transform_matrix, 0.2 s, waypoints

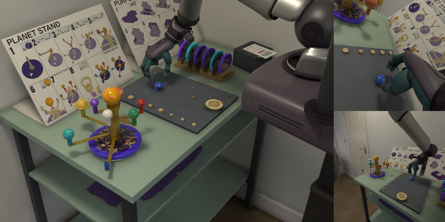R 625 -13 70, -1 2 -100, 48 88 1, 42, tips 15 18 124, 24 75 126, 6 75 125, -9 40 66, -21 39 60. Base. Camera -308 833 764, 60 -57 -56, -69 -72 0
matrix: -0.877 0.480 -0.013 0.625 0.479 0.877 0.024 -0.013 0.023 0.014 -1.000 0.070; gripper: 0.042; thumb: 0.015 0.018 0.124; index: 0.024 0.075 0.126; middle: 0.006 0.075 0.125; ring: -0.009 0.040 0.066; little: -0.021 0.039 0.060
base: 0.000 0.000 0.000

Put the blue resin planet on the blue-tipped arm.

matrix: -0.821 0.475 -0.316 0.632 0.441 0.880 0.176 -0.021 0.361 0.005 -0.932 0.065; gripper: 0.043; thumb: 0.014 0.018 0.124; middle: 0.006 0.076 0.125; ring: -0.010 0.041 0.064
